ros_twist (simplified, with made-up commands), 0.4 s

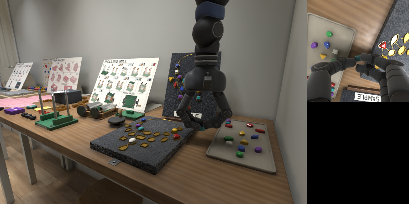R -78 -774 46, 0 0 -100, 72 69 0, 2, tips 0 -15 159, 15 14 161, -15 5 157. Base. Camera -388 -424 228, 84 -50 -23, -51 -86 -1

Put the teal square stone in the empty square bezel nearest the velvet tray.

twist: {linear: {x: 0.019, y: 0.122, z: 0.001}, angular: {x: -0.01, y: 0.01, z: -1.48}}
gripper: {position: 0.000}
thumb: {thumb_x: 0.000, thumb_y: 0.000, thumb_z: 0.000}
index: {index_x: 0.000, index_y: 0.000, index_z: 0.000}
middle: {middle_x: 0.000, middle_y: 0.000, middle_z: 0.000}
cmd_vel: {linear: {x: 0.000, y: 0.000}, angular: {z: 0.000}}
